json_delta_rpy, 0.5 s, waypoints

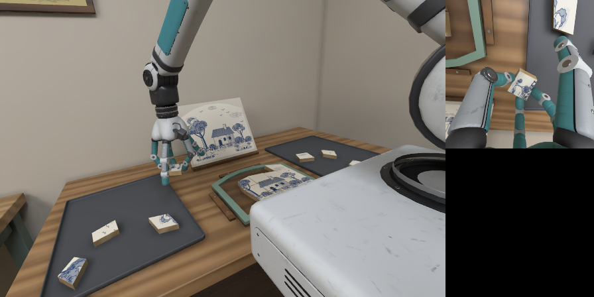R 569 215 96, 0 0 -100, 76 65 0, 39, tips 0 -27 146, 90 -29 145, 17 23 146, -16 22 145, -100 -32 140. Base. Camera -8 317 341, 86 -38 -34, -43 -90 -9

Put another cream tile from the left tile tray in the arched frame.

{"arm": {"position": {"x": -73.9, "y": -49.2, "z": 0.5}, "rotation": {"roll": -0.8, "pitch": 0.1, "yaw": -21.1}, "grip": 0.15, "thumb": {"thumb_x": 0.0, "thumb_y": 4.8, "thumb_z": -1.9}, "index": {"index_x": -0.7, "index_y": 0.3, "index_z": 0.3}, "middle": {"middle_x": -3.3, "middle_y": -4.7, "middle_z": -2.3}, "ring": {"ring_x": 2.5, "ring_y": -1.7, "ring_z": -1.2}, "little": {"little_x": -0.3, "little_y": -0.8, "little_z": -0.6}}, "base": {"forward": -0.1, "left": -0.2, "turn_left": 0.0}}
